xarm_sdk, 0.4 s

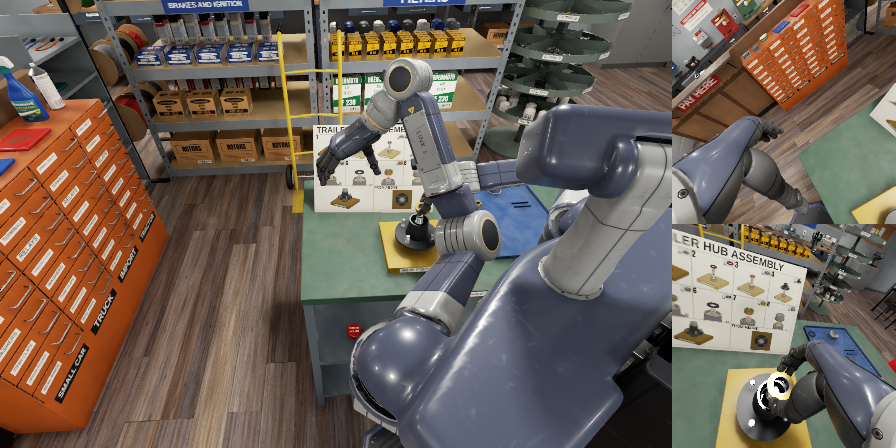R 460 -234 179, 28 18 -94, 53 -85 0, 38, tips 15 19 124, 24 72 126, 7 72 125, -10 42 56, -22 42 51. L 485 6 375, 2 -10 -99, -56 -82 8, 96, tips 15 12 123, 21 -106 124, 4 -106 125, -13 -107 122, -28 -104 102. Base. Camera -29 370 813, 61 -39 -69, -55 -84 -2
right.set_servo_cartesian([459.7, -234.0, 179.1, -179.8, -19.2, 31.9])
right.set_gripper_position(337)
right.move_thumb(15.4, 19.1, 124.3)
right.move_index(23.6, 72.0, 125.8)
right.move_middle(6.6, 72.3, 125.0)
right.move_ring(-10.1, 42.2, 56.1)
right.move_little(-22.1, 41.8, 50.7)
left.set_servo_cartesian([484.6, 5.8, 375.1, 175.7, -4.2, -34.1])
left.set_gripper_position(850)
left.move_thumb(15.0, 12.0, 123.1)
left.move_index(21.1, -105.6, 124.2)
left.move_middle(4.0, -106.2, 125.3)
left.move_ring(-12.6, -106.9, 121.5)
left.move_little(-28.2, -104.4, 102.2)
base.move(0.0, 0.0, 0.0)

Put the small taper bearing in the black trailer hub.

right.set_servo_cartesian([459.5, -232.5, 175.8, -179.8, -19.2, 32.2])
right.set_gripper_position(208)
right.move_thumb(16.0, 33.4, 121.6)
right.move_index(22.6, 63.8, 124.3)
right.move_middle(6.4, 66.1, 123.9)
right.move_ring(-10.2, 42.4, 56.0)
right.move_little(-21.8, 41.8, 50.6)
left.set_servo_cartesian([484.1, 5.5, 375.4, 175.7, -4.3, -34.1])
base.move(0.0, -0.2, 0.0)
